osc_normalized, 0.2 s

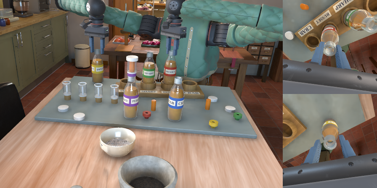R 598 -320 1108, 0 0 -100, 1 -100 0, 45. L 550 47 1140, 0 0 -100, -38 -93 0, 28. Base. Camera 1735 361 1449, -86 -33 -40, -38 93 4

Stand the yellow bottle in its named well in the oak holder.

[-0.002, -0.001, -0.007, 0.000, 0.000, 0.000, 0.66, 0.003, -0.001, -0.041, 0.000, 0.000, 0.000, 0.67, 0.000, 0.000, 0.000]
